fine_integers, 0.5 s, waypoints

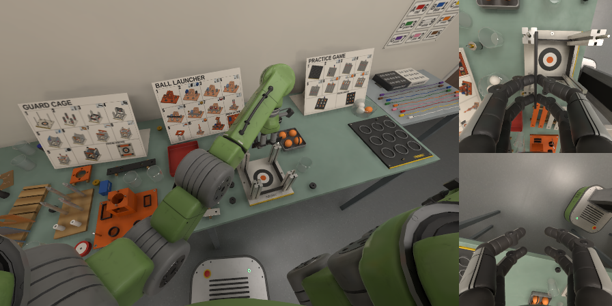R 228 -613 190, 0 0 -100, -47 88 0, 29, tips 19 -23 146, 18 23 147, -18 23 147, -18 -23 147. L 518 -155 208, 0 1 -100, -98 -21 0, 0, tips 19 6 145, 18 -7 145, -18 -7 145, -18 7 146. Base. Camera 106 -8 726, 58 -4 -81, -6 -100 0
22839,-61343,19016,7596,-30477,-35,2940,1867,-2270,14638,1842,2270,14669,-1842,2300,14663,-1842,-2296,14667,51796,-15497,20831,-24352,19740,29,0,1866,641,14524,1842,-713,14493,-1842,-662,14510,-1842,688,14575,0,0,0

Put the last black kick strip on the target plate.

22851,-61323,19028,7596,-30474,-23,2959,1798,-2329,14700,1842,2267,14674,-1842,2340,14618,-1842,-2298,14724,51922,-14779,18016,-24518,20367,372,11,1865,-1182,13511,1842,2435,12337,-1842,2583,12254,-1842,-2264,12830,-1,-16,-1
